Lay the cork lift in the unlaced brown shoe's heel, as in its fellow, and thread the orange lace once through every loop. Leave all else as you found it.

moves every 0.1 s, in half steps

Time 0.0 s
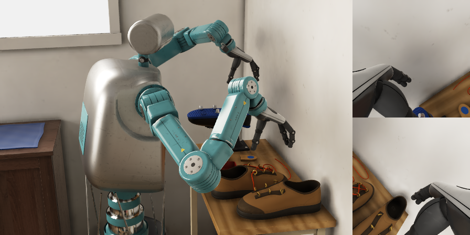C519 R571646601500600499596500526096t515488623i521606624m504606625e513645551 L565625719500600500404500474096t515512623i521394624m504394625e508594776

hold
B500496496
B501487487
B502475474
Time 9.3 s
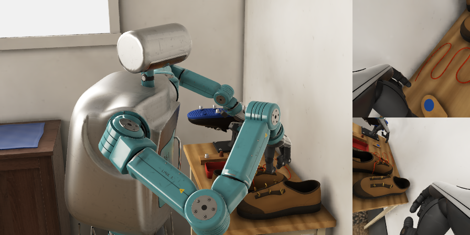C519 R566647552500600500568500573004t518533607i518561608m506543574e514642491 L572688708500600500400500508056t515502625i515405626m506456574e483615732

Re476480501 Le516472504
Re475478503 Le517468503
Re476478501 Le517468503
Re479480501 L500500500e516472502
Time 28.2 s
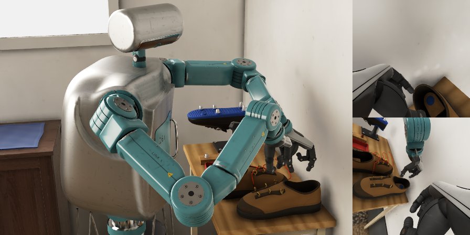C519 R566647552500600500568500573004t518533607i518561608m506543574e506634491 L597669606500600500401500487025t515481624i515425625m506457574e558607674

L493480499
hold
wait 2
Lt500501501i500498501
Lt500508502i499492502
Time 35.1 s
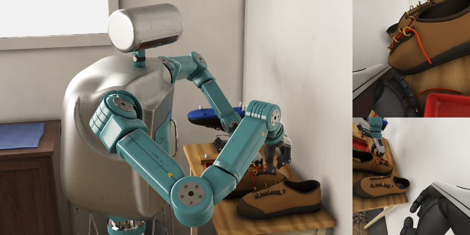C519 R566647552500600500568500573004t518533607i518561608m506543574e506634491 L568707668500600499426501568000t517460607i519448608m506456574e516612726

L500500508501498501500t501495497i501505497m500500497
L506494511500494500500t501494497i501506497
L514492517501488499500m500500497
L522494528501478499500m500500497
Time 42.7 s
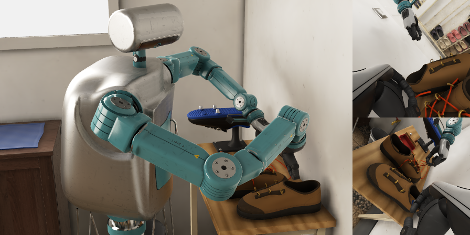C519 R585663573524595481501519598004t518533607i518561608m506543574e524631515 L580675641515595473447531579000t518460607i519449608m507455563e520606724

R513512516493484496500 L515502449485494493500
R513512516493484496500 L516506448485494493500
R515516519493480496500 L520506444483492491500
R518518521493478496500 L522508442483490491500e506578477
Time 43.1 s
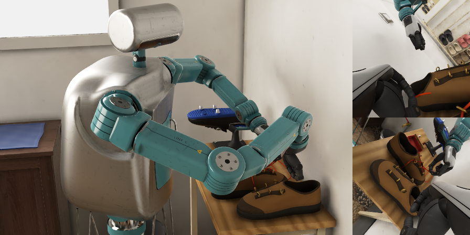C519 R588666577529594480489524597004t518533607i518561608m506543574e526629520 L584675629521591463446542573000t518460607i519449608m507455563e524616721

R520518526492476494500 L523512446483490491500
R522522528490472493500 L520516452485492493500
R525526531489468491500 L514524466489494494500
R527526533489468491500 L507526482493496496500
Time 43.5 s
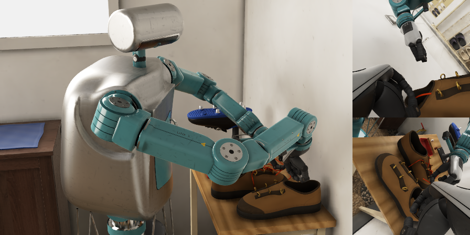C519 R593671582537591480472531591004t518533607i518561608m506543574e529627530 L588678619528585455444552565000t518460607i519449608m507455563e524631715

R524524530489470494500e514474551 L503524494
R521520527489472494500e512468547 L500518497
R518514519492478494500e510474538 L500510500
R513510513496486496500e504482527
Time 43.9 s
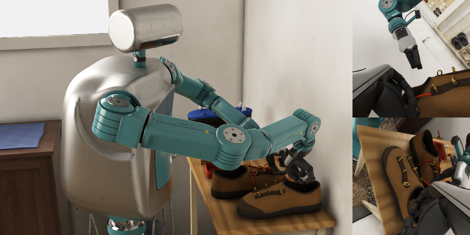C519 R598675588545588482456539581004t518533607i518561608m506543574e532622540 L588682618529584454444553563000t518460607i519449608m507455563e523636714

R507506507497492497500 L500500500
hold
hold
hold
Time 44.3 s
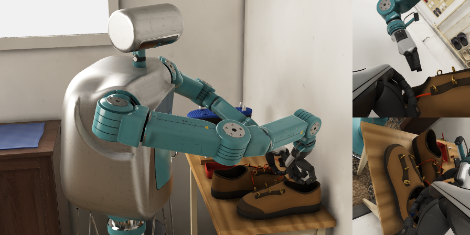C519 R599676589546587482453541578004t518533607i518561608m506543574e532620542 L588682618529584455444553563000t518460607i519449608m507455563e523636713

L496498499497488500500
R500502500 L493494499494476500500
L492496500493470501500
L494494500493472501500
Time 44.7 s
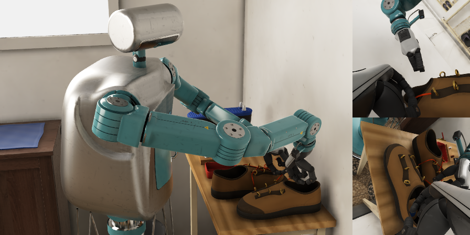C519 R599676589546587482454541579004t518533607i518561608m506543574e532620542 L587681618534583456436555554000t518460607i519449608m507455563e516644712

L494500500494482500500
L496504499
L496506496
L494504494
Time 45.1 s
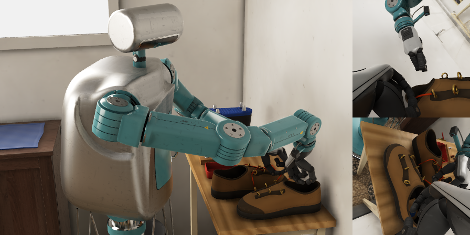C519 R599676589546587482454541579004t518533607i518561608m506543574e532620542 L586682618538582457432556547000t518460607i519449608m507455563e511650710

L493504493
L493504493499500501500
L492508494491498511500
L493512496483498520500
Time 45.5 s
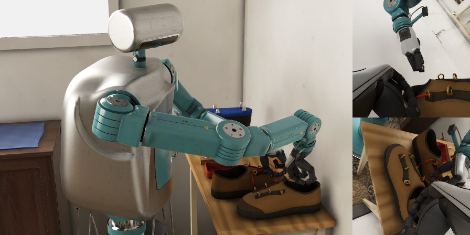C519 R599676589546587482454541579004t518533607i518561608m506543574e532620542 L585683616535582455430555545000t518460607i519449608m507455563e510651709

L496512496481500521500
L497508497484500518500
L497506497486500517500
L496506496484500515500
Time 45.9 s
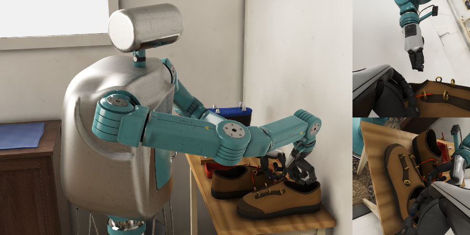C519 R599676589546587482454541579004t518533607i518561608m506543574e532620542 L583685615524580445422550539000t518460607i519449608m507455563e511650710

L494508494480498520500
L492508491476500521500
L493504493481500515500
L496500496
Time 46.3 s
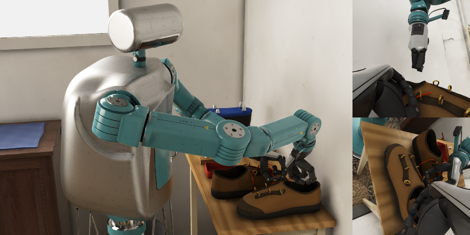C519 R599676589546587482454541579004t518533607i518561608m506543574e532620542 L582686613515574434416545532000t518460607i519449608m507455563e512650710

hold
hold
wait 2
R490502507501498504500
R479504518504496507500e501494499
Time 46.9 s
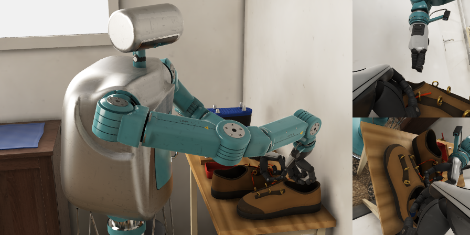C519 R598676589545587483453540579004t518533607i518561608m506543574e532620542 L581686613514574434416544531000t518460607i519449608m507455563e511650709

R460508534506494511500e503490497
R447510543505492517500e501490501
R442512546505486517500e503498509
R444514546504478513500e500506514
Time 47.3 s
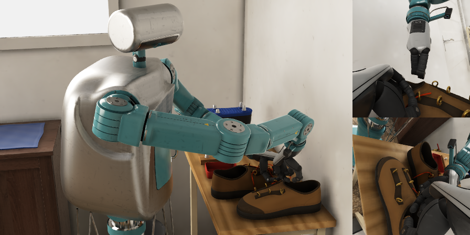C519 R588678598537592489444532577004t518533607i518561608m506543574e532619543 L581686613514574434416544531000t518460607i519449608m507455563e511650709

R452516542503472509500e497508520
R457516539501470507500
R467516532501474504500
R479516527500480503500
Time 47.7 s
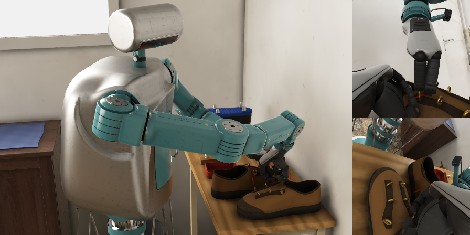C519 R579682607534594497429528564004t518533607i518561608m506543574e531621547 L581686613514574434416544531000t518460607i519449608m507455563e511650709

R493516515499488501500
R501516507
R506514503
R504510501
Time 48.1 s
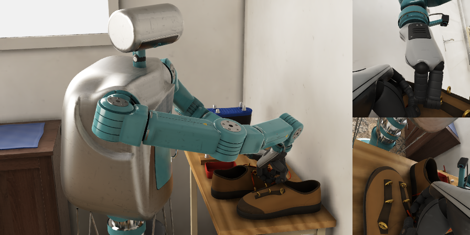C519 R578685609534594499425528560004t518533607i518561608m506543574e530622552 L581686613514574434416544531000t518460607i519449608m507455563e511650709

hold
hold
hold
R503500500t500505499i501495500
R503502500
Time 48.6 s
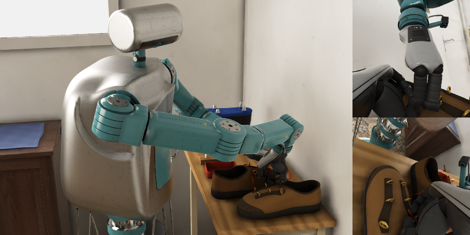C519 R578686609534594499425528560003t518534607i518560608m506543574e530622553 L581686613514574434416544531000t518460607i519449608m507455563e511650709

Ri501495500
Rt500502500i500495500
Ri500495500
Ri500495500
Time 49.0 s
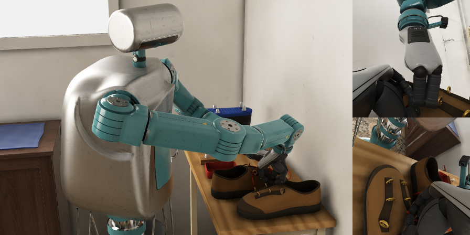C519 R579686609534594499425528560000t518538606i519553608m506543574e530622553 L581686613514574434416544531000t518460607i519449608m507455563e511650709

Rt500503500i501495499
Rt500504500i501495498
Rt500505500i501495498
Rt500501499i500498499
Rt500503497i501496497m500500499
Rt500506496i501493496m500500497
hold
Rm500500497 L500500500
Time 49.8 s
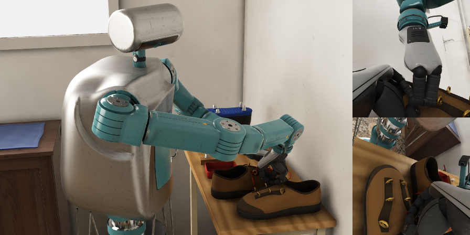C519 R579686609534594499425528560000t518539606i519551608m506543572e530622553 L581686613514574434416544531000t518460607i519449608m507455563e511650709

Rm500500497 Lt501495497i501504498m500500501
Rt501506497m500500497 Lt500499498i500499499m500501505
Rm500500497 Lt500505499i499493500m499499507
Rm500500497 Lt500506500i498491500m499501509
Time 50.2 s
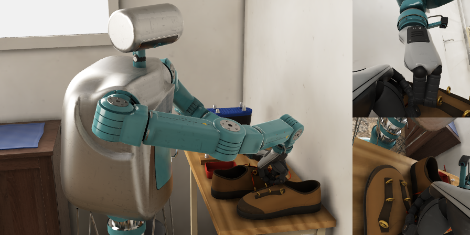C519 R579686609534594498425528560000t518539606i519551608m507544568e530622553 L581686613514574434416544531000t518461606i519447607m507455567e511650709

Ri501494496m500500497 Lt500506501m500501507
Rm500500497
Rm500500497
Rm500501498
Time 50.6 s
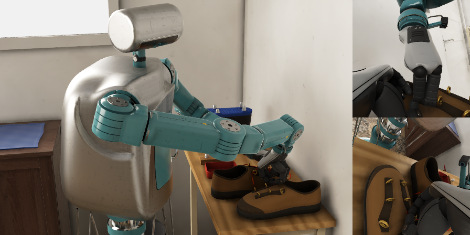C519 R579686609534594499425528560000t518539606i519551608m507544564e530622553 L581686613514574434416544531004t518467607i518439608m507456574e511650709

R500498500 L501498501
R500494500m500501499 L500496503
R499488499t500505497i501495497 L499490507
R494484497501504501500t500503498i501496498 L497486514501502501500
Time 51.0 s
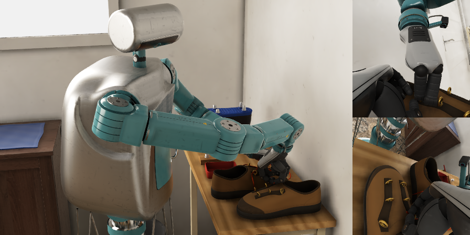C519 R579685609534594498425528560000t518539606i519551608m507545563e531622552 L581685614514574434416544531004t518467607i518439608m507456574e511649710

R489484497504510504500i501497498m500500502 L496484513504508501500
R480490494508518509500m500499503 L494486506508514503500
R475496491511524511500 L490490496513522507500
R470500490511530514500m500500502 L489494489514526509500
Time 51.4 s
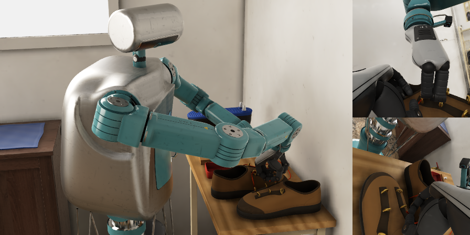C519 R575682608529596499432521570000t518539606i520551608m507544565e531624544 L580682615506577437418540542004t518467607i518439608m507456574e518639714

R469500491511530514500t500503499e495516443 L490496487514528509500
R469500491510528513500m500500501e495510446 L489498489514526509500e569418488
R472502491510526513500t500504498i500496497e493510453 L492498491514524509500e564418482
R476502493508522511500i500496498m500500499 L490498490513522507500e555428476
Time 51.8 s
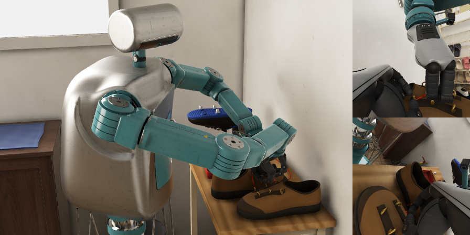C519 R568682606520598501447510584000t518539606i519551608m507544567e530626533 L577682613490583445426531560004t518467607i518439608m507456574e532622712

R482502493508518509500t500503498i500497498 L494498491511518506500e544440476
R484502496507516507500 L496500493511514506500e527470482
R484500496507514507500m500500501 L494498491511516506500e511498489
R486500494504512507500t500503499 L489498489513522507500
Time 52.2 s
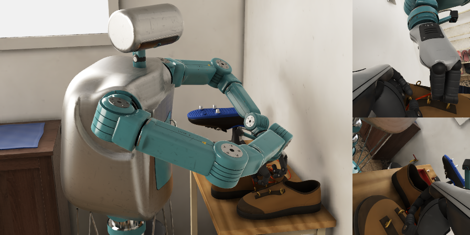C519 R564683605515599504457503590000t518539606i519551608m507544566e528629527 L576682612481587454432523570004t518467607i518439608m507456574e539615709

R487500496503512506500 L487498484514528509500
R492502497503508503500 L487498484517530509500
L487496481517530509500
L486496483515530507500
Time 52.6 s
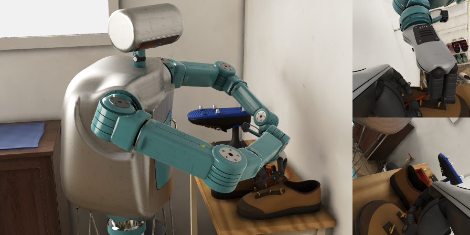C519 R562683604513599505462500593000t518539606i519551608m507544567e527630524 L572681609468589469447510584004t518467607i518439608m507456574e543617703

L487500484514528509500
L487504487513520507500
L486506489507514504500
L486510491504506501500
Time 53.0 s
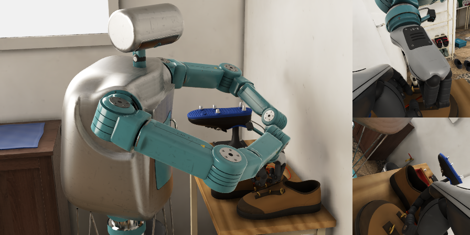C519 R562683604513599505462500593000t518539606i519551608m507544567e527630524 L569682606460590482461501592004t518467607i518439608m507456574e547617697

L485512493
L489510494500500500500
L493508499
L497504500
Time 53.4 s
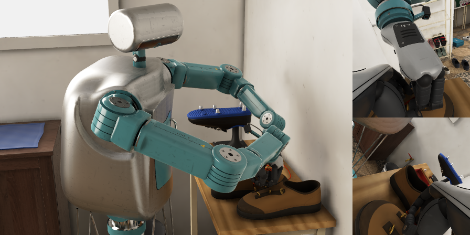C519 R562683604513599505462500592000t518539606i519551608m507544567e527630524 L567684605459590483462500593004t518467607i518439608m507456574e547618696

hold
hold
L500500500t500495500i501505500
hold
Li501505500
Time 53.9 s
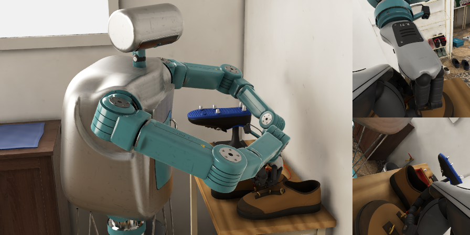C519 R562683604513599505462500592000t518539606i519551608m507544567e527630524 L567684605459590483462500592000t518464607i519443608m507456574e547618696

Li500505500
Lt500499500i500505500
Lt500499500
Lt500496500i501505499
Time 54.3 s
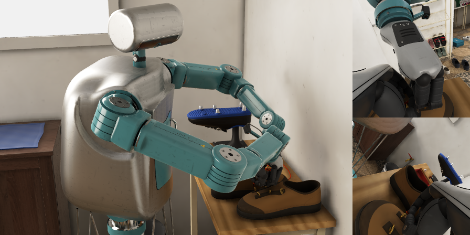C519 R562683604513599505462500592000t518539606i519551608m507544567e527630524 L567684605459590483462500592000t518461607i519448609m507456574e547618696

Lt500495499i501505498
Lt500495499
Lt500498498i500502498
Lt500496497i501504497m500500499
Lt500494496i501506496m500500497
Lt500493496i501507496
Rt500502499i500498499m500500501 Lm500500497
Rt500499499i500503499m500500502 Lm500500497
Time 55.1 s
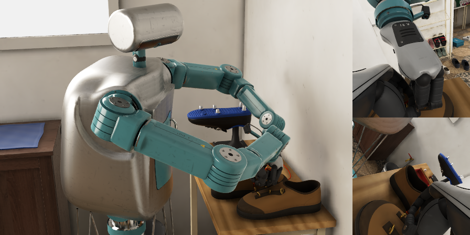C519 R562683604513599505462500592000t518539606i519551608m507544567e527630524 L567684605459590483462500592000t518461607i519449608m507456570e547618696

Rt500495500i499508500m499501504 Lm500500497
Rt500494500i499509500m499499506 Lm500500497
Ri499507500 Lm500500497
Ri500503500m500499504 Lm500500497
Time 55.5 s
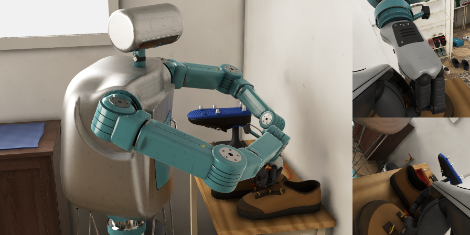C519 R562683604513599505462500592004t518533606i518561608m506543573e527630524 L567684605459590483462500592000t518461607i519449608m507456566e547618696

Lm500500497
R496500499m500500501 Lm500500497
R493496493 L503498500503500497500m500499498
R490492482 L507494496504500493500
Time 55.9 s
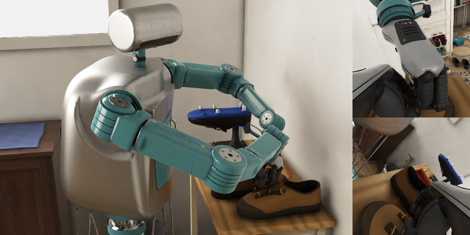C519 R561682603513599505462500592004t518533606i518561608m506543574e527630523 L567684605461591484462500592000t518461607i519449608m507456563e547618696

R497486466 L511490492506502486500
R508482451504502499500 L516488490509504477500
R523478438509502497500 L520488486514504472500
R539480428513502496500 L523486483516502468500
